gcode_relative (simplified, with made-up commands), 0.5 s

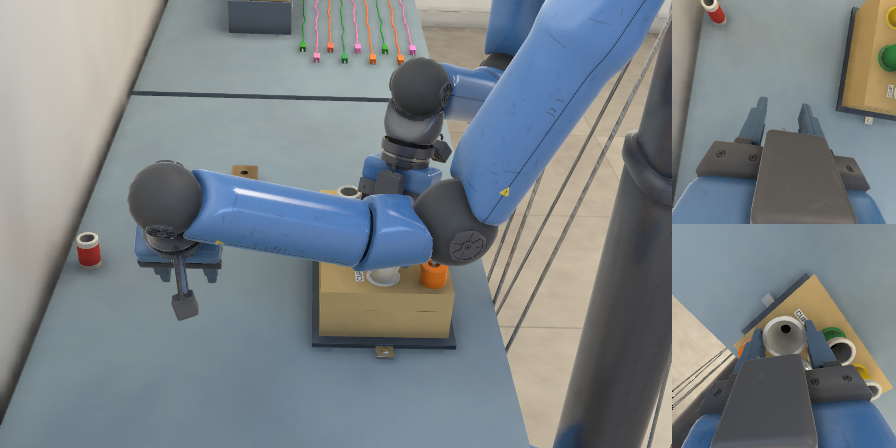R 286 91 131, 15 26 -95, 87 -49 0, 57. L 539 171 151, 0 -57 -82, -100 0 0, 46. Base. Camera 398 1070 827, -4 -83 -56, -100 2 4

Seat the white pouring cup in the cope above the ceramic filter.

T1 G91 G1 X0.0 Y0.0 Z0.0 A0.0 B0.0 C0.0 S71.8
